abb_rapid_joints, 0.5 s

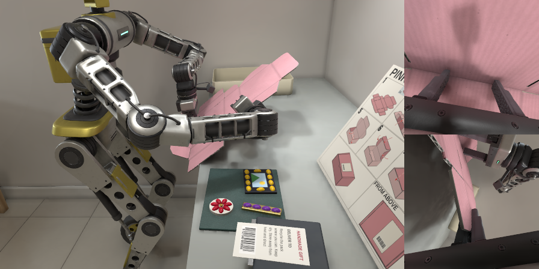R joints 47 32 -48 63 131 -85 140, 476 -97 881, -24 95 -20, -62 0 78, 2. L joints 62 19 -92 115 53 -92 96, 315 10 774, 13 0 -99, 0 -100 0, 80. Torso joints 366. Base. Camera 429 -977 1230, -8 89 -44, 100 6 -6
T_ROB_R: MoveAbsJ [47.3,32.4,-48.0,62.8,131.2,-85.4,140.0], vmax, fine, tool0;
T_ROB_R: g_MoveTo 2.5;
T_ROB_L: MoveAbsJ [61.6,18.5,-91.9,115.1,53.4,-92.5,96.3], vmax, fine, tool0;
T_ROB_L: g_MoveTo 80.1;
Set_torso [366.1];
Set_base [0.0,0.0,0.0];

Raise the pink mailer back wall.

T_ROB_R: MoveAbsJ [47.1,32.6,-47.9,63.2,131.0,-85.2,139.5], vmax, fine, tool0;
T_ROB_R: g_MoveTo 0.0;
T_ROB_L: MoveAbsJ [64.6,18.2,-87.5,119.6,58.5,-98.0,98.4], vmax, fine, tool0;
T_ROB_L: g_MoveTo 45.1;
